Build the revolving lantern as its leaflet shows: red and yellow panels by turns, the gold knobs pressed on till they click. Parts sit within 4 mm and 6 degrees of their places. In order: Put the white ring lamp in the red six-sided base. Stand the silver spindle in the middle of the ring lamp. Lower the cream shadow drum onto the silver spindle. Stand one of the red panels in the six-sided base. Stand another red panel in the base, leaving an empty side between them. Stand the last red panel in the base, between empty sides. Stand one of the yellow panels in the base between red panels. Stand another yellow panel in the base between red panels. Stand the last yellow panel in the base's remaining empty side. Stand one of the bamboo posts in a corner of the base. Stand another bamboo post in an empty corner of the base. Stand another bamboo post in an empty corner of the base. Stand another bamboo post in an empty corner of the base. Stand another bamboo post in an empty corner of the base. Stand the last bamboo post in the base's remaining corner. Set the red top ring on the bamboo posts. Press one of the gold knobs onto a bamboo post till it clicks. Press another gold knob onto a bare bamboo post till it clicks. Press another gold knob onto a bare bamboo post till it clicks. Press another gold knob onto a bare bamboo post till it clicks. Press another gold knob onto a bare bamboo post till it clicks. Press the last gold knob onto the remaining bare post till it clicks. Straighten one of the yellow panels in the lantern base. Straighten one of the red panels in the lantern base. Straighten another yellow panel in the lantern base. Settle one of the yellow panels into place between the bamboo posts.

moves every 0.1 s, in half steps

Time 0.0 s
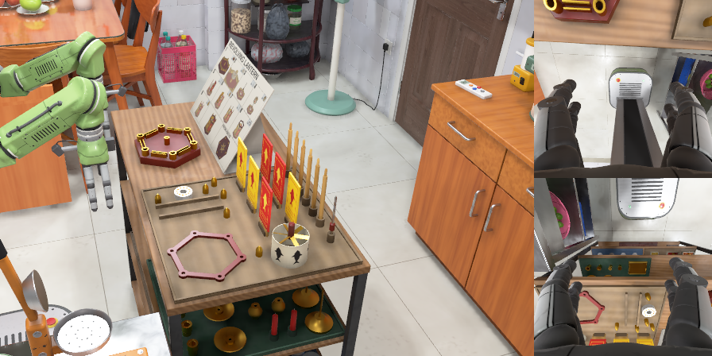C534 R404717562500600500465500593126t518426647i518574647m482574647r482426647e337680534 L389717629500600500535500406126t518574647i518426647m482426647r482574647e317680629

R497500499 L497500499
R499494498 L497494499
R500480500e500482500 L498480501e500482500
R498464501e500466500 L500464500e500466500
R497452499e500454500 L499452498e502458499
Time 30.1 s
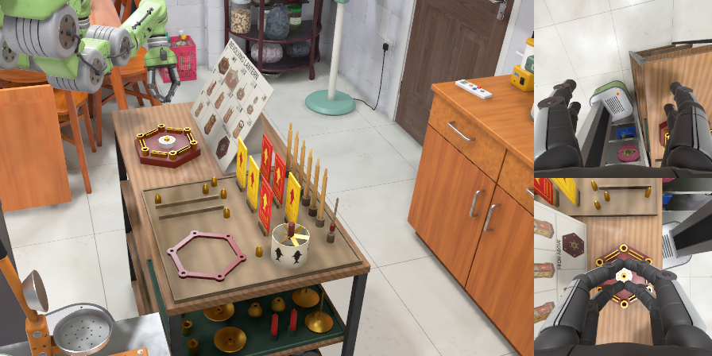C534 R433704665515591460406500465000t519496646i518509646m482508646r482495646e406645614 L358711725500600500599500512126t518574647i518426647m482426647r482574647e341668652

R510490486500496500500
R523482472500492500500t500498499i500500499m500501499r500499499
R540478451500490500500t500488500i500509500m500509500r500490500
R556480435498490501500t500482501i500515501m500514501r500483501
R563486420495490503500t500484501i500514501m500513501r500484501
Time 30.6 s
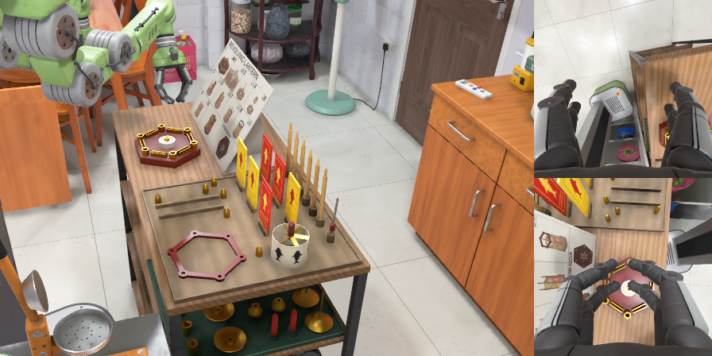C534 R441701657517591462409500459015t519485646i518515646m482515646r482487646e408645606 L358711726500600499599500512126t518574647i518426647m482426647r482574647e341668653

R566494414492490503500
R568498413494494501500t500497500i500503500m500504500
R569496417500496500500t499500500
R570492416503496498500t500501500
R570492416504496495500
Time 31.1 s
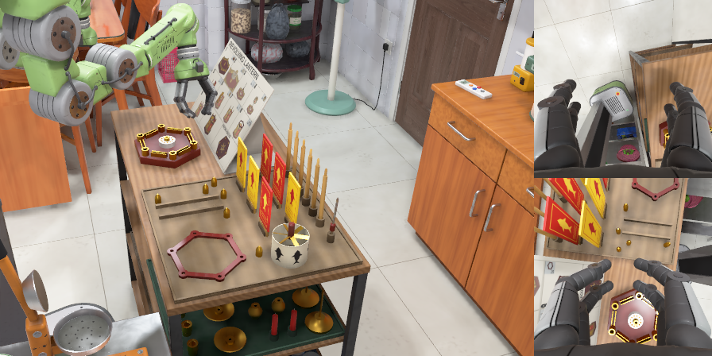C534 R462699632519591463412499453031t518477647i518523647m482523647r482477647e413647589 L358711726500600499599500512126t518574647i518426647m482426647r482574647e341668653

R570492416501496494500
R572494415501494497500
R570498416499494498500
R566500414497494502500
R565502412496492505500
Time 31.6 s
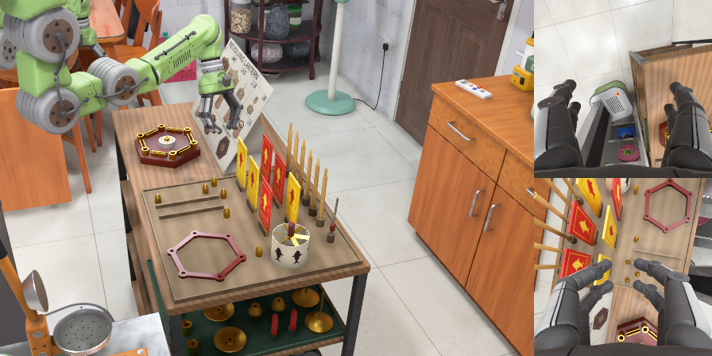C534 R481698610521591464415499448031t519477647i518523647m482523647r482477647e416651576 L358711725500600499599500512126t518574647i518426647m482426647r482574647e341668653

R564502410496490505500
R564502413498488501500
R566498417501488497500
R570500419501488494500
R573502421501488494500
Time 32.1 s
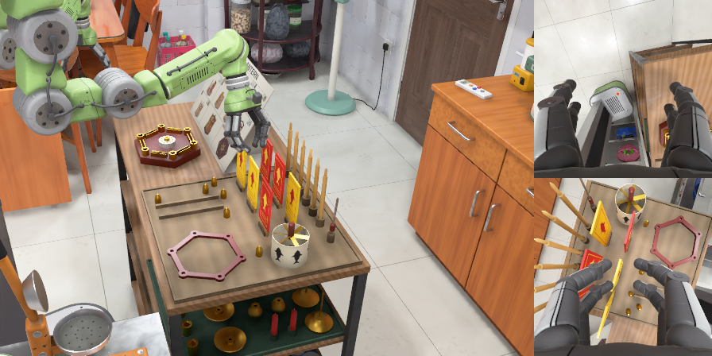C534 R498699590524591466420499440031t519477647i518523647m482523647r482477647e421654568 L358711725500600500599500512126t518574647i518426647m482426647r482574647e341668653

R576508425501488494500
R579512427500488493500
R581512430500486493500
R585510435500486493500
R587504439501488494500
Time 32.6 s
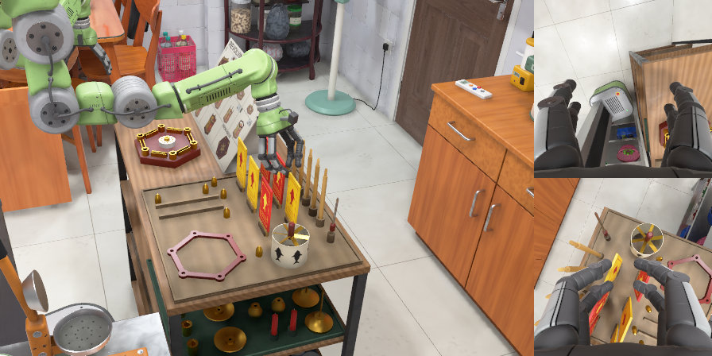C534 R523702570532590470428502430031t519477647i518523647m482523647r482477647e430657562 L358711725500600500599500512126t518574647i518426647m482426647r482574647e341668653

R588498441501490497500
R592500447499490503500
R595508455499488506500
R589516466500488504500
R578520477501490502500
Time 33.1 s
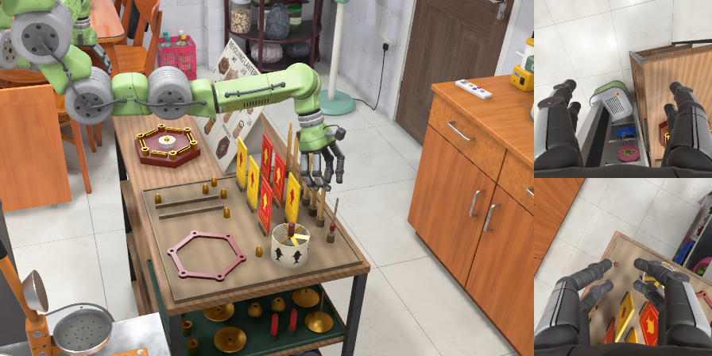C534 R548705558530591472435498424031t519477647i518523647m482523647r482477647e451649560 L358711725500600500599500512126t518574647i518426647m482426647r482574647e341668653

R555518487
R534514493501498494500
R513512499
R501508502501500494500
R497504502
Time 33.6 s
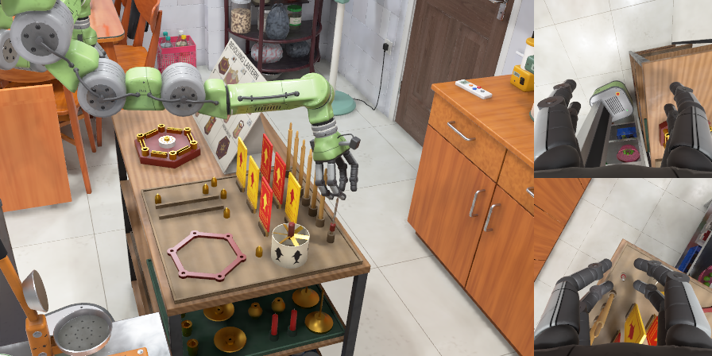C534 R555709557532591473436500423031t519477647i518523647m482523647r482477647e458646559 L358711725500600500599500512126t518574647i518426647m482426647r482574647e341668653

R497504502
hold
R500500500
hold
hold
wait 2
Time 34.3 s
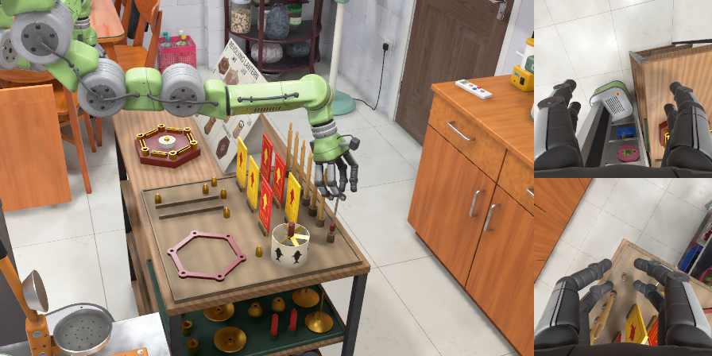C534 R555709557533591473436500423031t519477647i518523647m482523647r482477647e458646559 L358711725500600500599500512126t518574647i518426647m482426647r482574647e341668653

R496498500
R494498501
hold
hold
hold
R501512494t500505500i500495500m500495500r500505500
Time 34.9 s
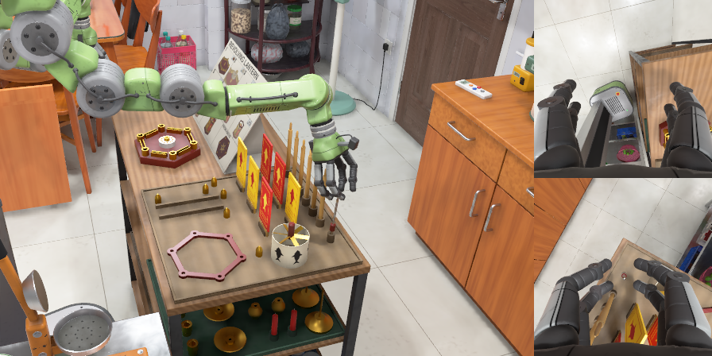C534 R554709557533591473436500423031t519477647i518523647m482523647r482477647e458647559 L358711725500600500599500512126t518574647i518426647m482426647r482574647e341668653

R504528491
R502534492t500501500i500498500m500498500r500501500
R500530496t500505498i500493498m500493498r500506498
R498518497t500501500i500499500m500499500r500501500
R496504498500500500500
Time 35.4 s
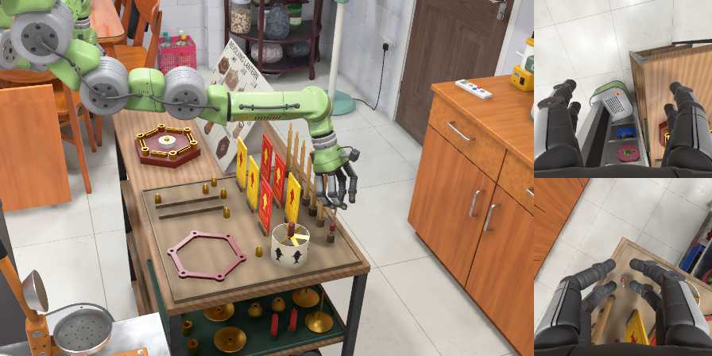C534 R555717556533591473436500423018t519483646i518517646m482516646r482483646e459648559 L358711725500600500599500512126t518574647i518426647m482426647r482574647e341668653

Rr500499501
hold
Rt500503500i500497500m500497500r500502500
Rt500505500i500495500m500495500r500505500
Rt500505500i500495500m500495500
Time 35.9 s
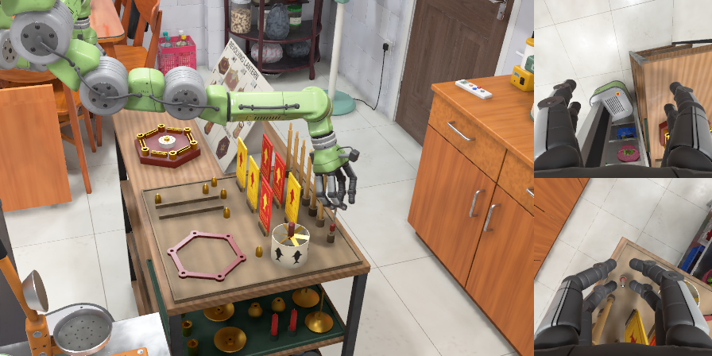C534 R555717556532591473436500423015t519485647i518516647m482516647r482483647e459648559 L358711725500600500599500512126t518574647i518426647m482426647r482574647e341668653

Rt500505500i500495500m500495500r500505500
R497498499t500505500i500495500m500495500r500505500
Rt500505500i500495500m500495500r500505500
Rt500505500i500495500m500495500r500505500
Rt500505500i500495500m500494500r500505500
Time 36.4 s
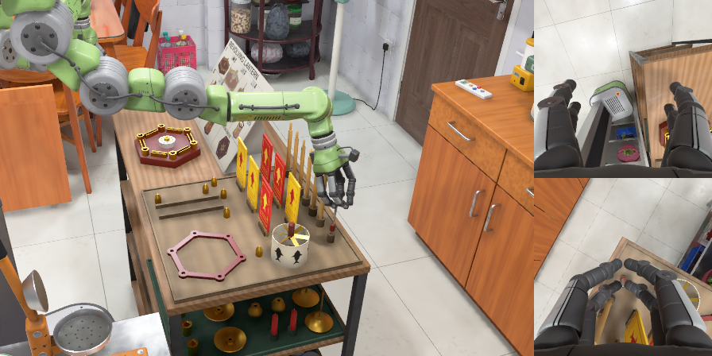C534 R555717556532591473436500423000t519493647i518509647m482509647r482490647e459648559 L358711725500600500599500512126t518574647i518426647m482426647r482574647e341668653

R497496499t500501499i500498499m500497499r500503499
R497482499t500504497i500493496m500492496r500508496
R496464500t500503498i500495497m500494496r500507496
R489454502500498500500t500502499i500496498m500495497r500505497
R481450507i500497499
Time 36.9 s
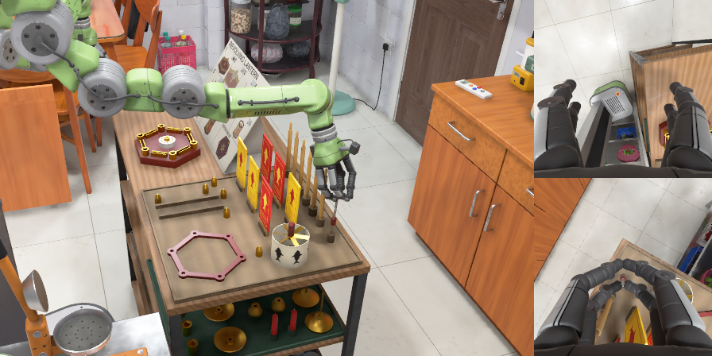C534 R555711556533591474437500423000t519494646i518507646m482508647r482491646e458647559 L358711725500600500599500512126t518574647i518426647m482426647r482574647e341668653

R466444521
R451438538499504498500r500505498
R441436553500510496500
R443432564500514493500
R447432573500516493500
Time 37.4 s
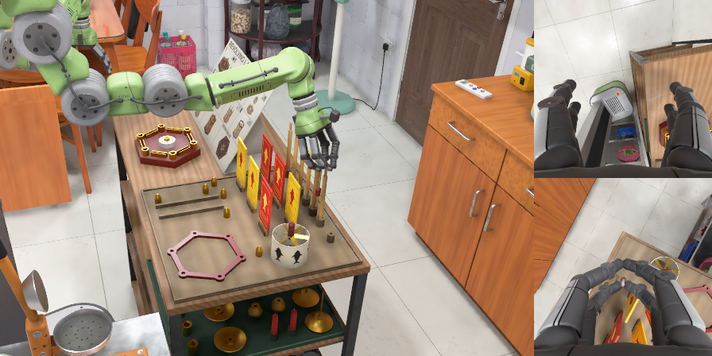C534 R543694567535589472433503426000t519494646i518507646m482508646r482491646e447648563 L358711725500600500599500512126t518574647i518426647m482426647r482574647e341668653

R449434577501516494500
R449442581501514497500
R451448585502510499500
R448456587
R442462588500502500500
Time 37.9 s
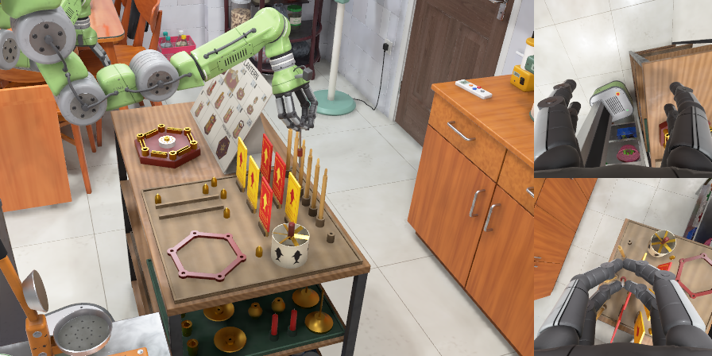C534 R529679589536588470426507433000t519494646i518507646m482508646r482491646e440643573 L358711725500600500599500512126t518574647i518426647m482426647r482574647e341668653

R434472586502502499500
R428480580503504498500
R422488579503508498500
R422496579503510498500
R424502578504510500500
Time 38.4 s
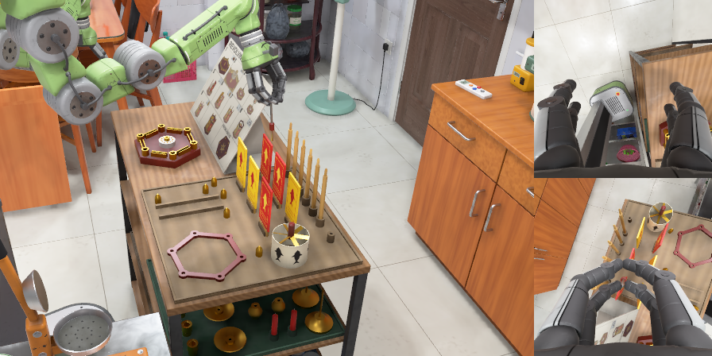C534 R512675609537588470424510436000t519494646i518507646m482508646r482491646e431642581 L358711725500600500599500512126t518574647i518426647m482426647r482574647e341668653

R424508578504508502500
R422512575500506504500
R420516571499504506500
R417518571500506504500
R416520566500510504500
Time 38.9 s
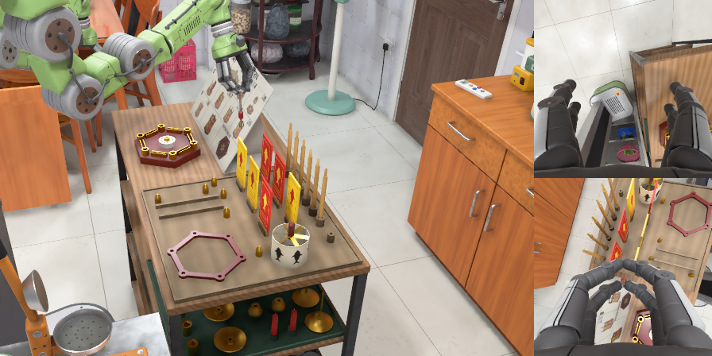C534 R488678632533589468419509442000t519494646i518507646m482508646r482491646e423641591 L358711725500600500599500512126t518574647i518426647m482426647r482574647e341668653

R414522563502512503500
R414524558505514504500
R412528555505514504500e472494531 Le501502502
R411530553504514502500
R412532552502512503500
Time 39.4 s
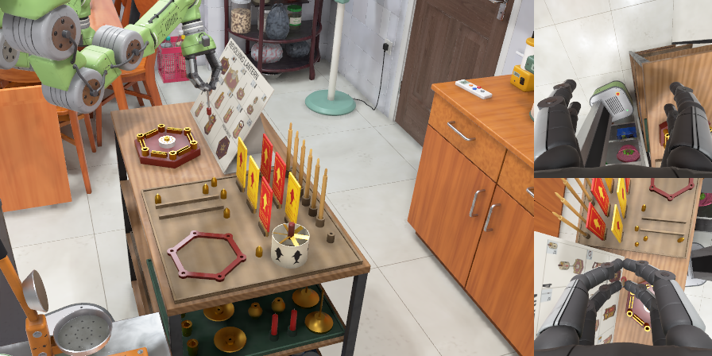C534 R466685647528590467413509451000t519494646i518507646m482508646r482491646e415639600 L358711725500600500599500512126t518574647i518426647m482426647r482574647e341668653

R412534552499512506500
R411534551495510508500
R410534549495510508500
R418536542494510506500
R429536533494508506500
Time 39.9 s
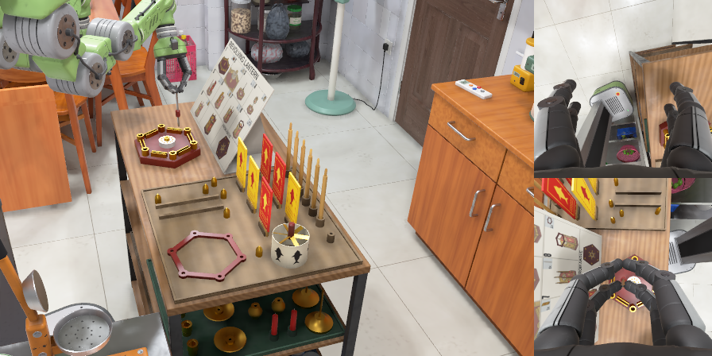C534 R442695661520590460408503461000t519494646i518507646m482508646r482491646e408639613 L358711726500600500599500512126t518574647i518426647m482426647r482574647e341668653

R449536520493506504500
R470534509495506503500
R487524501
R496514498
R500506496
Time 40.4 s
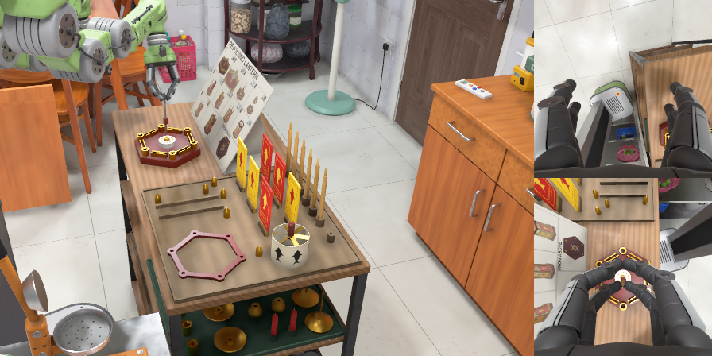C534 R432703666515588454406498465000t519494646i518507646m482508646r482491646e406641618 L358711726500600500599500512126t518574647i518426647m482426647r482574647e341668652

R500502496
hold
hold
hold
hold
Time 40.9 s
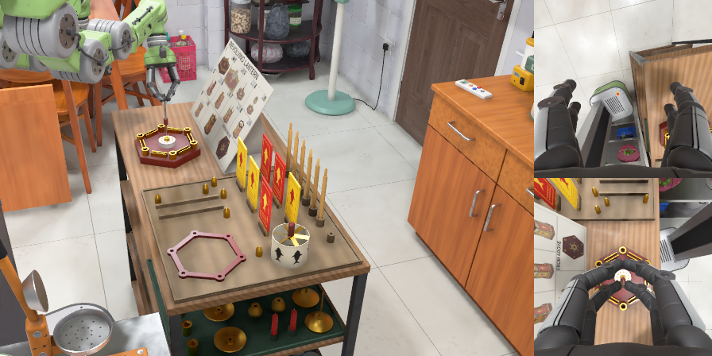C534 R432704666515588455406498465000t519494646i518507646m482508646r482491646e406642618 L358711725500600499599500512126t518574647i518426647m482426647r482574647e341668653

R501498494
R503498493
R503498493
hold
hold
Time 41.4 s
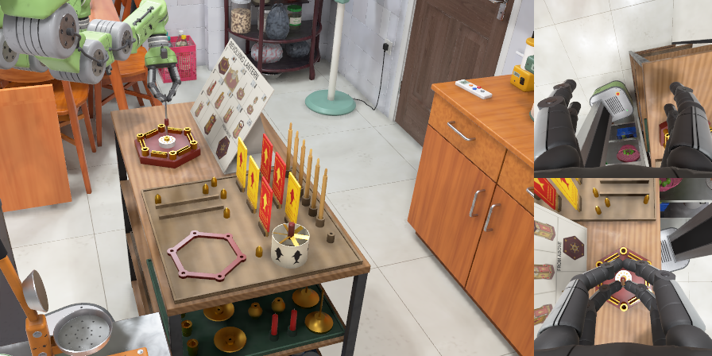C534 R433704665515588455406498465000t519494646i518507646m482508646r482491646e406642618 L358711725500600500599500512126t518574647i518426647m482426647r482574647e341668653

R497500495
R495504496499500498500
R498510497
R498514497
R500520496
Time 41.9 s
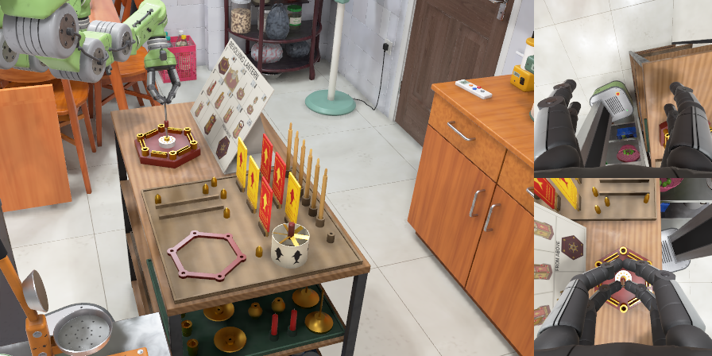C534 R432706665516587454406499465000t519494646i518507646m482508646r482491646e406643618 L358711725500600500599500512126t518574647i518426647m482426647r482574647e341668653

R500524496500500500500
R500524496
R500522496
R498514497
hold
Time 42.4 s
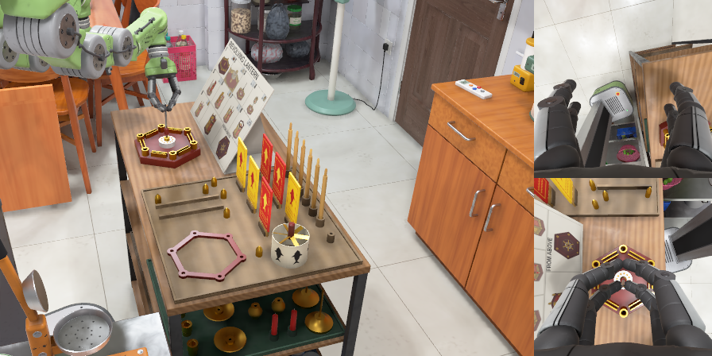C534 R432712665516587454406499465000t519494646i518507646m482508646r482491646e406647619 L358711725500600500599500512126t518574647i518426647m482426647r482574647e341668653

hold
hold
hold
Rt500496500i500502499m500501499r500499499
R500498496t500487500i500512500m500511500r500490500
Rt500481501i500519501m500518501r500483501
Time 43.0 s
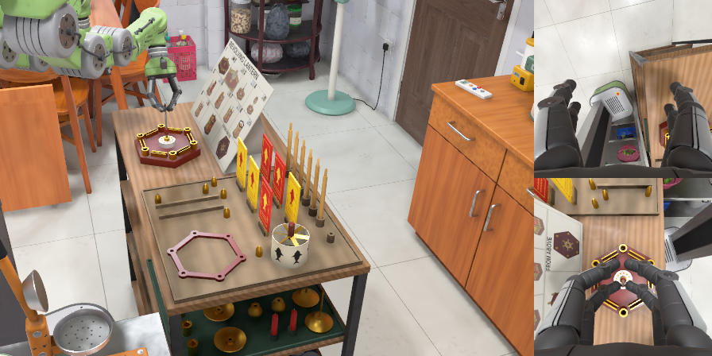C534 R432713666516587454406499465011t519486646i518513646m482513646r482486646e406647619 L358711725500600499599500512126t518574647i518426647m482426647r482574647e341668653

Rt500484501i500518501
Rt500491500m500510500
Rr500496500
hold
Rm500501500
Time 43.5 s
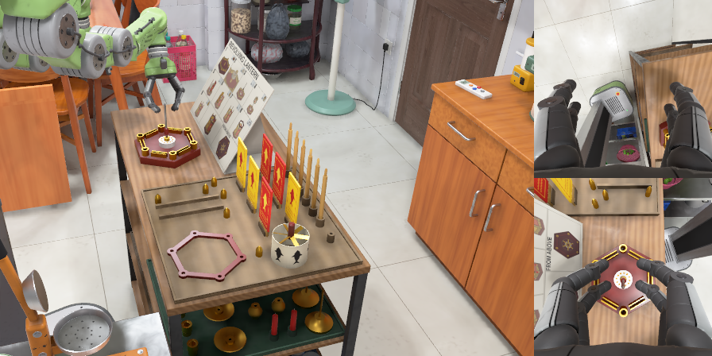C534 R432713666516587454406499465038t519473646i518527647m482527646r482473647e406647619 L358711725500600500599500512126t518574647i518426647m482426647r482574647e341668653

hold
hold
R500496496
R500492496
R499480494
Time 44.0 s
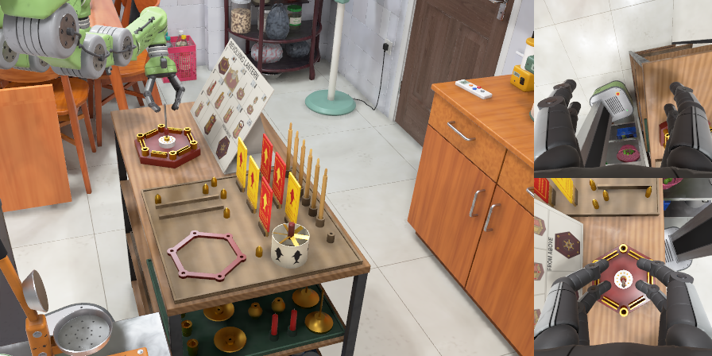C534 R432712666516587454406499465039t519473646i518527647m482527646r482473647e406646619 L358711725500600500599500512126t518574647i518426647m482426647r482574647e341668653

R500468493
R503462489
R508464479503498501500
R520474457506496501500
R534484434507494500500
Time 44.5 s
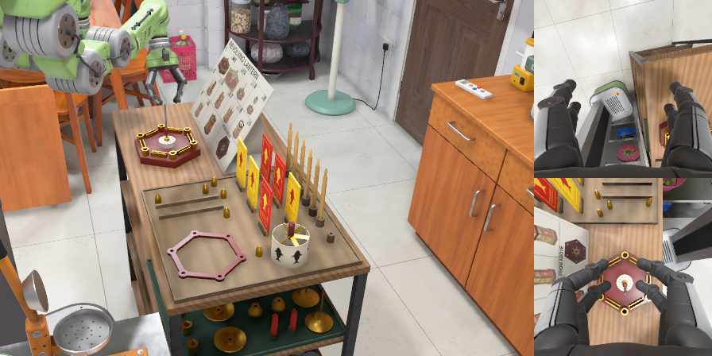C534 R436704660516589458407500463039t519473646i518527647m482527646r482473647e407645613 L358711726500600499599500512126t518574647i518426647m482426647r482574647e341668653

R549490415508494502500
R558492407510494501500
R561492405512500500500
R558492405510506501500
R559492406508508502500
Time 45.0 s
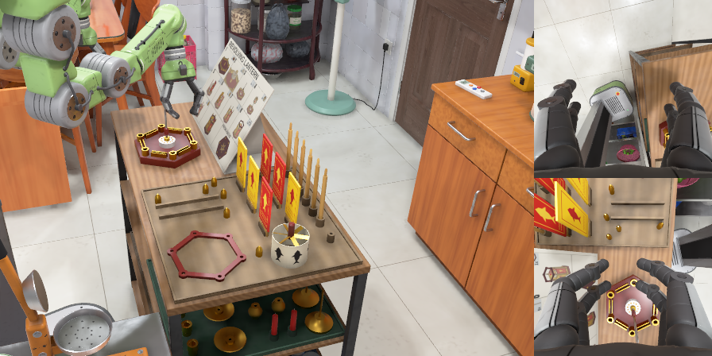C534 R451701636516594469407503463039t519473646i518527647m482527646r482473647e409653588 L358711725500600499599500512126t518574647i518426647m482426647r482574647e341668653

R562492407507506503500
R564490410503504505500
R566488409501502506500
R565490408503502505500
R562496407505502504500
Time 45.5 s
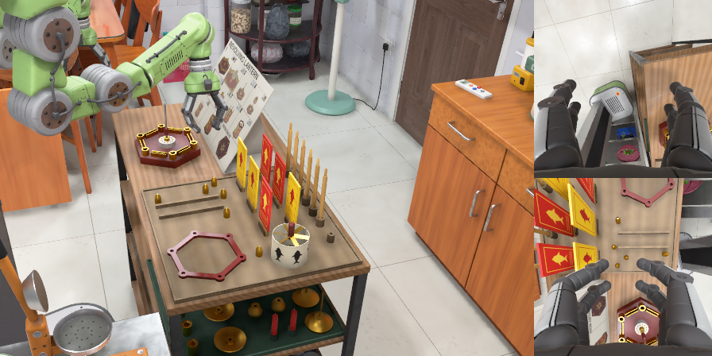C534 R469699613510596473406500466039t519473646i518527647m482527646r482473647e413654573 L358711725500600499599500512126t518574647i518426647m482426647r482574647e341668653

R563500409508502505500
R567504411509502504500
R568508413508502502500
R568508413508502502500
R565506412508502502500
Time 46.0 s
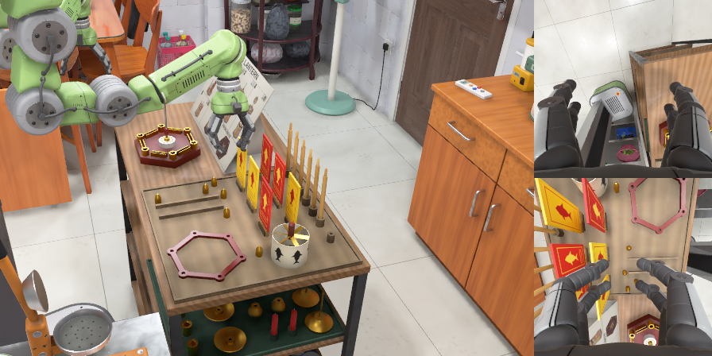C534 R487701590505598482405499467039t519473646i518527647m482527646r482473647e418657564 L358711725500600500599500512126t518574647i518426647m482426647r482574647e341668653

R564506410508500502500
R562510410508496502500
R562514410509496504500
R563516411509496504500
R565520415509496504500
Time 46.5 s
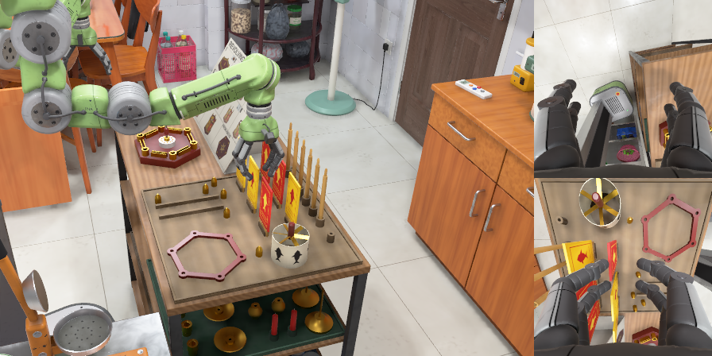C534 R505705566501600491406498465039t519473646i518527647m482527646r482473647e429657556 L358711725500600500599500512126t518574647i518426647m482426647r482574647e341668653

R565530419510496501500
R564538425509498499500
R558544433509498499500
R549544446509500499500
R535538462506502499500
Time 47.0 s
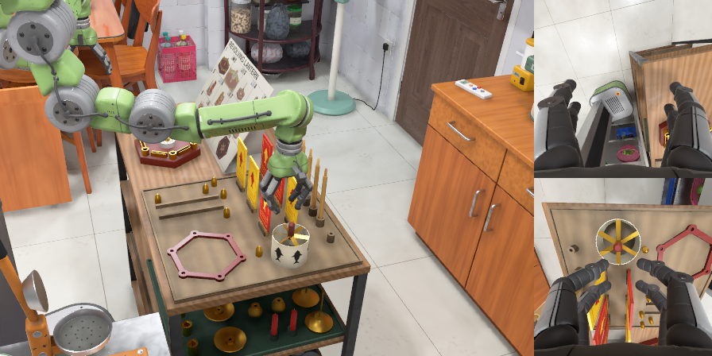C534 R521716549499600499407498463039t519473646i518527647m482527646r482473647e443657548 L358711725500600500599500512126t518574647i518426647m482426647r482574647e341668653

R523530476503504498500
R511520491501504497500
R502512499
R497506502
R497504502
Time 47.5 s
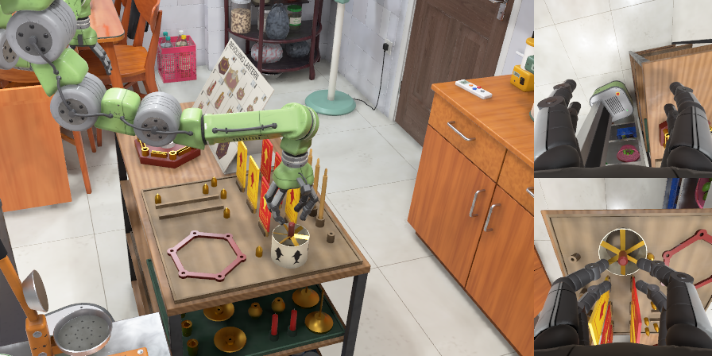C534 R523720547499600500406499465039t519473646i518527647m482527646r482473647e446658547 L358711725500600500599500512126t518574647i518426647m482426647r482574647e341668653

hold
hold
hold
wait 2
R497498502
R495498503
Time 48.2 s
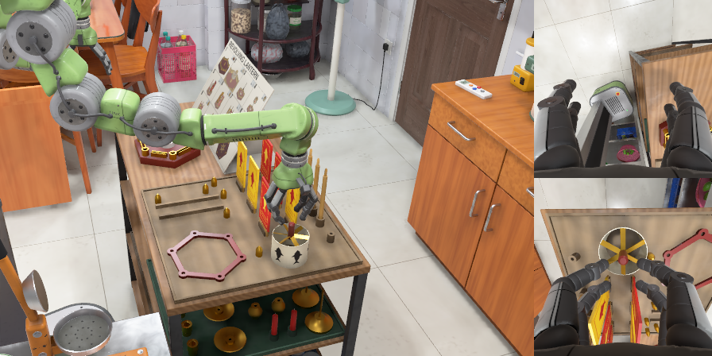C534 R523720548500600500406500465039t519473646i518527647m482527646r482473647e446659547 L358711725500600500599500512126t518574647i518426647m482426647r482574647e341668653

hold
hold
hold
R497512499t500504500i500496500m500496500r500505500
R497526499t500505500i500495500m500495500
R497528499i500495500r500506500
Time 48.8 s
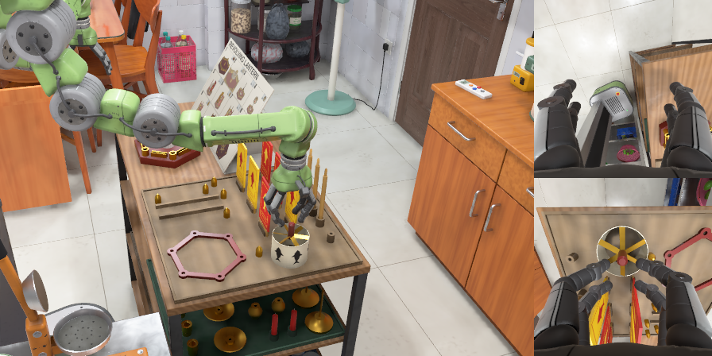C534 R523723548499600500406499465033t519476646i518525647m482524646r482476647e446660547 L358711725500600500599500512126t518574647i518426647m482426647r482574647e341668653

R497520499t500505500i500495500m500495500r500506500
R497512499t500504500i500495500m500495500r500506500
R497504499t500504500i500495500m500495500r500506500
Rt500504500i500495500m500495500r500506500
Rt500504500i500495500m500495500r500506500
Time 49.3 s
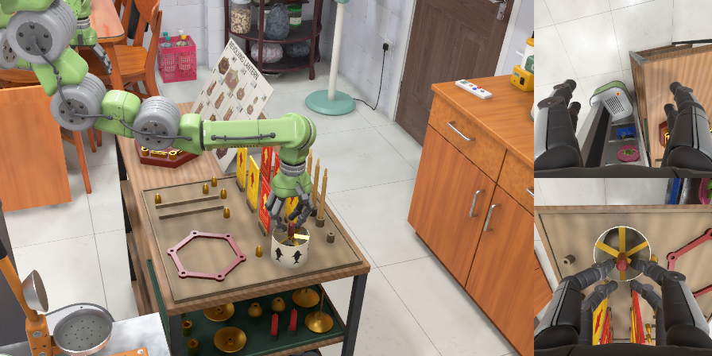C534 R523727548500600500406500465019t519483646i518518647m482517646r482485647e446661547 L358711725500600500599500512126t518574647i518426647m482426647r482574647e341668653

R499500498t500504500i500495500m500495500r500506500
Rt500504500i500495500m500495500r500506500
Rt500499500i500495500m500495500r500506500
Rt500499500i500500499m500495500r500506500
Rm500495500
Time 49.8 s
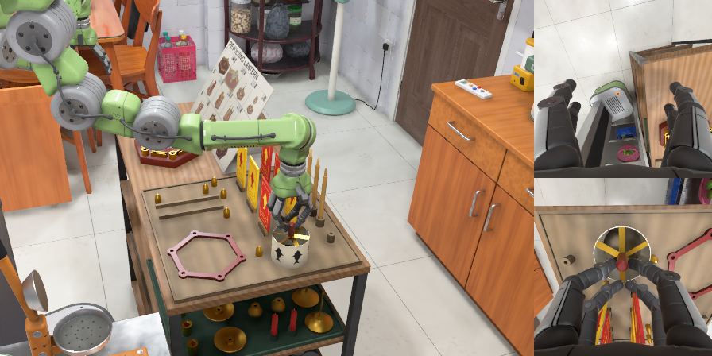C534 R523727548500600500406500465014t519484647i518514647m482510647r482493647e446661547 L358711725500600500599500512126t518574647i518426647m482426647r482574647e341668653

Ri500501500m500495500
Rt500501500i500499500m500499500r500502499
Rt500507498i500490497m500491496r500511495
Rt500513495i500481492m500483491r500520490
R497494499i500483493r500518491
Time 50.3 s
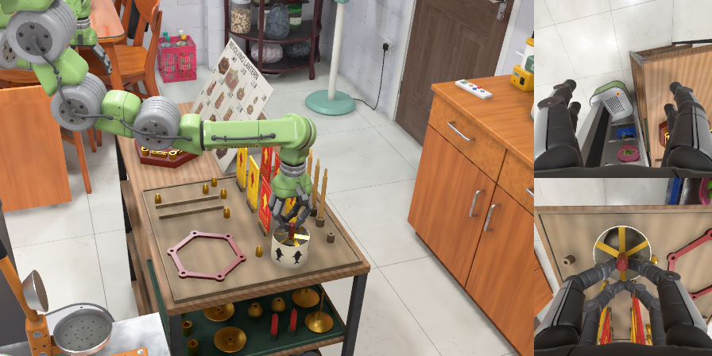C534 R523727548500600500406500465010t519486646i518512646m482507646r482497647e446661547 L358711725500600500599500512126t518574647i518426647m482426647r482574647e341668653

R497480499501500497500r500518491
R497460499t500512495i500484493m500483492
R499434503i500483493m500483491r500518490
R504412507500502500500t500513494i500482492m500481490r500519489
R505400511500504500500t500514494i500480491m500479489r500521488
